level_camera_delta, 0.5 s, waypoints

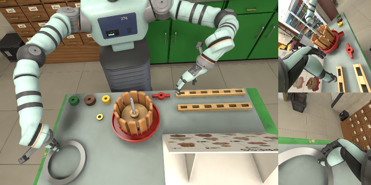R -408 656 220, 20 96 -21, -66 29 69, 12, tips 13 25 105, 20 50 106, 5 50 105. L 148 532 410, 0 100 0, 86 0 52, 69, tips 12 2 105, 20 -80 106, 6 -80 105. Base. Camera 686, -7 80 60, 100 8 0

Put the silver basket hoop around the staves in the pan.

R503438501500488500488t502519493i498490497m500493497 L500501500500500500500t500500500i500500500m500500500 B500500500
